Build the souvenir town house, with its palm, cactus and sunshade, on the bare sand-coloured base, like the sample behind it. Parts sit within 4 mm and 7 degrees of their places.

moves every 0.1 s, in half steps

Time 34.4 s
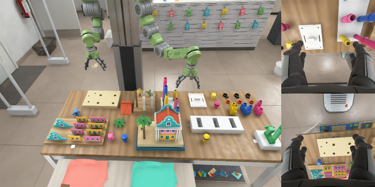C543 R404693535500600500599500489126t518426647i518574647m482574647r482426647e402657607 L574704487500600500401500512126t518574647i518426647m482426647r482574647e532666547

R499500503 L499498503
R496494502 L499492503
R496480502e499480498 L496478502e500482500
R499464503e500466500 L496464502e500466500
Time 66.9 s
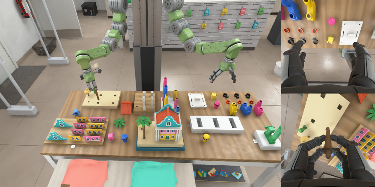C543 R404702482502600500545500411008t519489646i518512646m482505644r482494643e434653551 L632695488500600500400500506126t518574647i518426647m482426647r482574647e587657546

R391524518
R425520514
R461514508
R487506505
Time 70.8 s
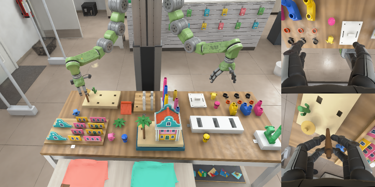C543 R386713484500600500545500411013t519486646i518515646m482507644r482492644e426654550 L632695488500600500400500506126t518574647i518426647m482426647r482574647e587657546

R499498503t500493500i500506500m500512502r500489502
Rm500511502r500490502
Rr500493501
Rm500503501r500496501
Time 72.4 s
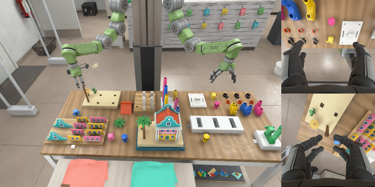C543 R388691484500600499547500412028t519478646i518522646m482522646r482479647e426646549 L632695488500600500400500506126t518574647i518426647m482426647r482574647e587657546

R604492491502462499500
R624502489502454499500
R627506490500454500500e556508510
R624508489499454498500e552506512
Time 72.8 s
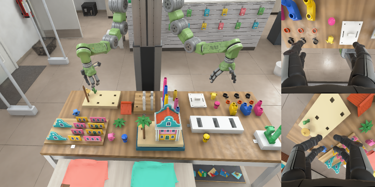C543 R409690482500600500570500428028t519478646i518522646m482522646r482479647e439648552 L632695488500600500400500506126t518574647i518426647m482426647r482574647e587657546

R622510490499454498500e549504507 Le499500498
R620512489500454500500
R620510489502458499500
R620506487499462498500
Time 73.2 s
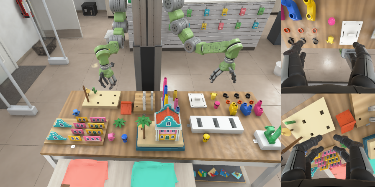C543 R440693479499600500592501460028t519478646i518522646m482522646r482479647e449649553 L632695488500600500400500506126t518574647i518426647m482426647r482574647e587657546

R621508488499468498500
R620510491499478498500
R620512491499484498500
R619514492499484498500
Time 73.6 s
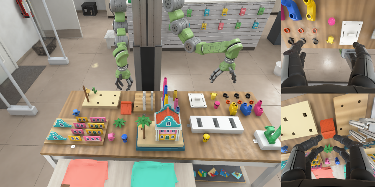C543 R467695476499600499598501478028t519478646i518522646m482522646r482479647e459651551 L632695488500600500400500506126t518574647i518426647m482426647r482574647e587657546

R619516492499482498500
R616516491501480497500
R598516492499482498500
R566514496499488498500
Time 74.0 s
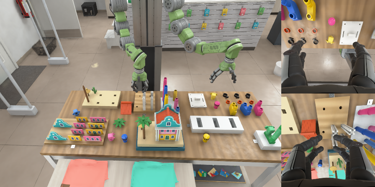C543 R493699474499600500600501493028t519478646i518522646m482522646r482479647e470650546 L632695488500600500400500506126t518574647i518426647m482426647r482574647e587657546

R531518499499494498500
R507526501
R497532504
R495530503
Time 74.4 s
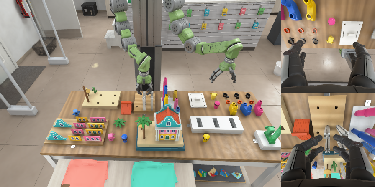C543 R497705473499600500600501495028t519478646i518522646m482522646r482479647e472652546 L632695488500600500400500506126t518574647i518426647m482426647r482574647e587657546

R496526502
R498520501
R498510501
hold
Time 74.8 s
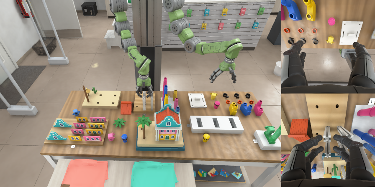C543 R497710473500600500600500495028t519478646i518522646m482522646r482479647e471654546 L632695488500600500400500506126t518574647i518426647m482426647r482574647e587657546

R497500504
hold
hold
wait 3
R496496502
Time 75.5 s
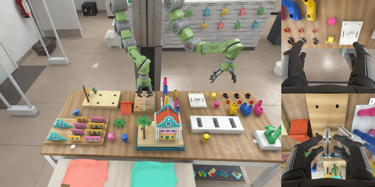C543 R497710473500600500600500495028t519478646i518522646m482522646r482479647e471654546 L632695488500600500400500506126t518574647i518426647m482426647r482574647e587657546

hold
hold
hold
R497502504t500504500i500496500m500495500r500505500
R495504503501500497500
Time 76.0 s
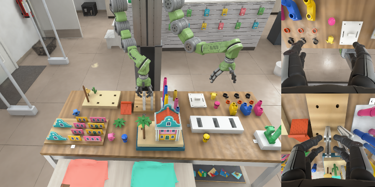C543 R497710473500600499600500495027t519478646i518521646m482522646r482479647e471654546 L632695488500600500400500506126t518574647i518426647m482426647r482574647e587657546

R495504503t500504500i500496500r500505500
Rt500504500i500496500m500495500r500505500
Rt500504500i500496500m500496500
Rt500499500i500499500m500499500r500501500
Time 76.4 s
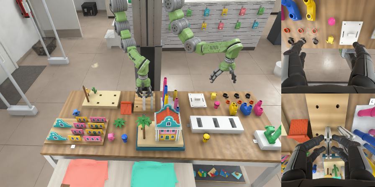C543 R496711473501600500600499495017t519484646i518517646m482515646r482485647e471654546 L632695488500600500400500506126t518574647i518426647m482426647r482574647e587657546

R499498503t500505498i500492497m500492497r500508497
Rt500511496i500484493m500484493r500516493
Rt500512496i500483493m500484493r500517493
R496488502t500511496
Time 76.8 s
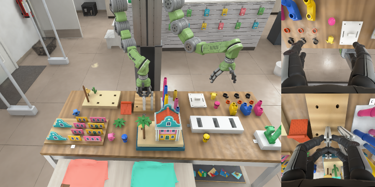C543 R497711473501600500600499495013t519486646i518514645m482506643r482494643e471654546 L632695488500600500400500506126t518574647i518426647m482426647r482574647e587657546

R496474502t500511496i500483493m500490496r500510496
R499460503t500512495i500482493
R491454505r500511495
R454462516m500489495
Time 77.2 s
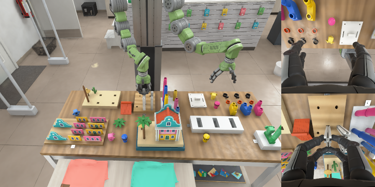C543 R496703473501600500600499495012t519486646i518514646m482506643r482495643e471652546 L632695488500600500400500506126t518574647i518426647m482426647r482574647e587657546

R415474528t500514494i500480491m500488494r500512493e462498530 Le501500497
R391484535t500515493i500478490m500485493r500514492
R381490536t500516493i500477489m500485492r500515492
R381494538501500502500
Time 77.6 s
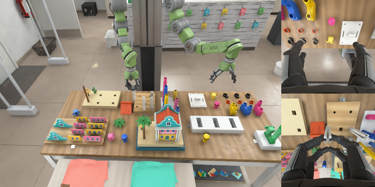C543 R474699480501600499600499495012t519486646i518514646m482506643r482495643e461653555 L632695488500600500400500506126t518574647i518426647m482426647r482574647e587657546

R385494536
R387494535
R385496536
R385504536501502502500
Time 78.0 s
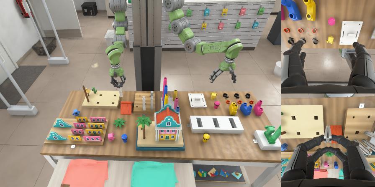C543 R450698487501600499600499495012t519486646i518514646m482506643r482495643e453654563 L632695488500600500400500506126t518574647i518426647m482426647r482574647e587657546

R386512537
R385514540
R386512537498500501500
R390514537e473496513 Le499502498
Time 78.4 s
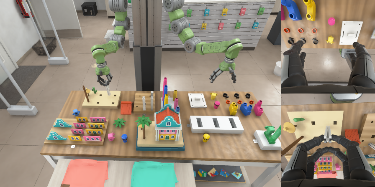C543 R425700495501600498600499494012t519486646i518514646m482506643r482495643e446655568 L632695488500600500400500506126t518574647i518426647m482426647r482574647e587657546

R400516534
R433514523
R466512512
R488506507
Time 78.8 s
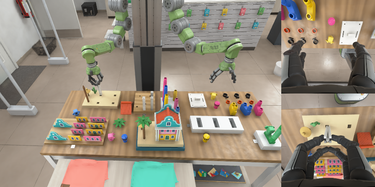C543 R410703500501600498600499494012t519486646i518514646m482506643r482495643e442655569 L632695488500600500400500506126t518574647i518426647m482426647r482574647e587658546

hold
hold
hold
hold
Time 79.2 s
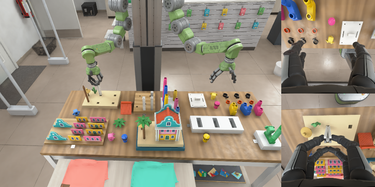C543 R409704500501600499600499494012t519486646i518514646m482506643r482495643e442655570 L632695488500600500400500506126t518574647i518426647m482426647r482574647e587658546

R501502502501500502500
R503504501502500504500
R501506502
R499510503
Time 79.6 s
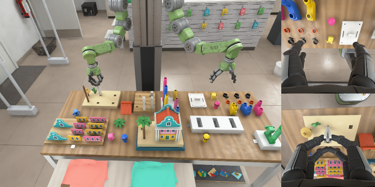C543 R410705500499600500600501494012t519486646i518514646m482506643r482495643e442655569 L632695488500600500400500506126t518574647i518426647m482426647r482574647e587658546

R498516501
R498518501
R499520503
R499518503
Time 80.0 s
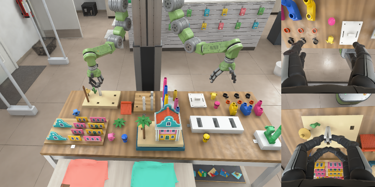C543 R410708500499600500600501494012t519486646i518514646m482506643r482495643e443657570 L632695488500600500400500506126t518574647i518426647m482426647r482574647e587658546

R498510501
R498502501
R499500503
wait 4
R499502503
hold
hold
R499500503t500508497i500488496m500492497r500508497
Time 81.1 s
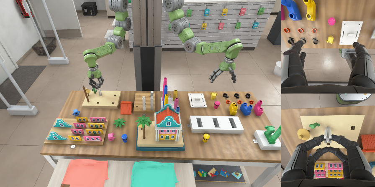C543 R410710500499600500600501494012t519486646i518514646m482506643r482495643e443658570 L632695488500600500400500506126t518574647i518426647m482426647r482574647e587658546

Rt500501500i500499500m500499500r500501500
R499498503t500499500i500501500m500501500r500499500
Rt500498500i500501500m500502500r500499500
R498498501t500498499i500502499m500502499r500498499
Rt500498500i500502500m500502500r500498500
Rt500494500i500506500m500509501r500489501
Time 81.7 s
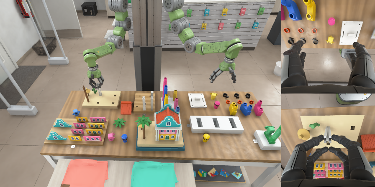C543 R410710500499600500600501494017t519483646i518516646m482509643r482493644e443658570 L632695488500600500400500506126t518574647i518426647m482426647r482574647e587658546

Rt500495500m500511502r500488502
Rt500497500m500510502r500489502
Rm500507502r500493502
R499498503
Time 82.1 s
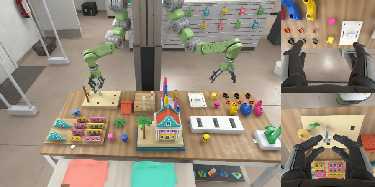C543 R410710500499600499600501494027t519478646i518521646m482519645r482481645e443658570 L632695488500600500400500506126t518574647i518426647m482426647r482574647e587658546

R499488503
R499474503
R499456503r500499500
R501442502
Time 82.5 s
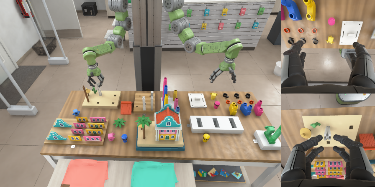C543 R410704500499600499600501494027t519478646i518522646m482521646r482479647e442656570 L632695488500600500400500506126t518574647i518426647m482426647r482574647e587658546

R532452487502520499500
R572474470502544499500
R596490459500558500500
R605496454499562498500
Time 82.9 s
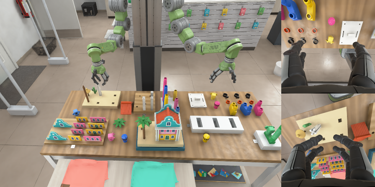C543 R420698495499600500596501473027t519478646i518522646m482521646r482478647e446654566 L632695488500600500400500506126t518574647i518426647m482426647r482574647e587658546

R607500455499562498500
R604502457499562498500
R604502457499560498500
R604500457498556496500
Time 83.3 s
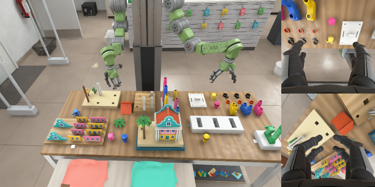C543 R447698484499600501569501428027t519478646i518522646m482521646r482478647e452656558 L632695488500600500400500506126t518574647i518426647m482426647r482574647e587658546

R602500458496552497500
R601502456497550499500
R603502455499552498500
R603502455498556496500
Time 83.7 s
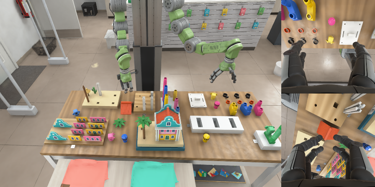C543 R470699473499600501536501407027t519478646i518522646m482521646r482478647e461656547 L632695488500600500400500506126t518574647i518426647m482426647r482574647e587658546

R600504457498556496500
R593506461499554498500
R565508473497538499500
R533508486496520497500
